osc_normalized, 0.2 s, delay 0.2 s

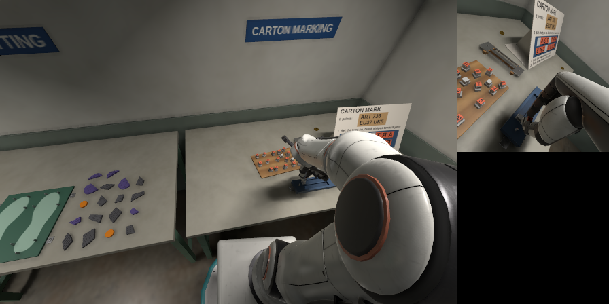R 425 -229 101, 2 0 -100, 36 -93 0, 1, tips 21 49 176, 23 79 178, 9 64 89, -15 61 79, -31 59 72. Base. Camera 19 152 729, 67 -3 -74, -5 -100 0

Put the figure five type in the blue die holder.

[-0.015, -0.036, -0.043, -0.002, -0.009, -0.138, 1.00, 0.000, 0.000, 0.000, 0.000, 0.000, 0.000, 0.000, 0.000, 0.000, 0.000, 0.000, 0.000, 0.000, 0.000, 0.000, 0.000, 0.000, 0.000]
